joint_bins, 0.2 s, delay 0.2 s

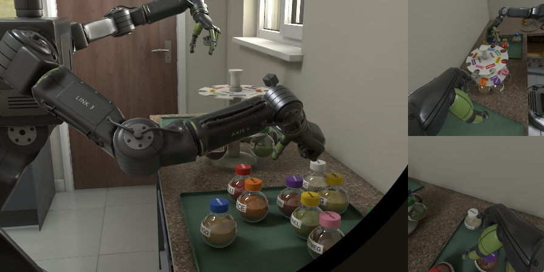R joints 54 33 -33 65 74 -64 13, 646 -209 147, -7 56 -83, 99 12 0, 59, tips 15 -3 125, 15 98 126, 6 43 74, -10 40 66, -22 39 59. L joints 104 56 -85 53 127 -95 -39, 513 379 340, -26 -22 -94, -64 77 0, 48, tips 15 -4 124, 15 -89 126, 7 -43 74, -10 -40 66, -22 -39 59. Torso joints 448. Base. Camera 264 -1141 489, 16 94 -29, 99 -17 0

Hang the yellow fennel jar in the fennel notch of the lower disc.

128 141 130 117 141 128 115 157 128 128 128 128 128 128 128 128 128 128 128 128 128 128 128 128 128 128 128 128 128 128 126 128 128 128 128 128 128 128 128 128 128 128 128 128 128 128 128 128 128 128
